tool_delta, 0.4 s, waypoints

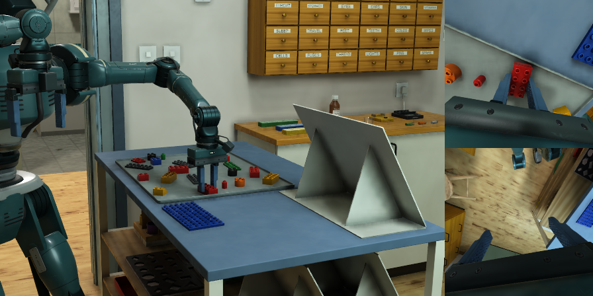R -382 217 1214, 0 100 0, 51 0 86, 110. L -42 478 1675, 0 100 0, -83 0 -55, 30. Base. Camera 503, 0 21 98, 100 0 0

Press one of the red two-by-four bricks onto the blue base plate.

L515509478500500501491 B500500500
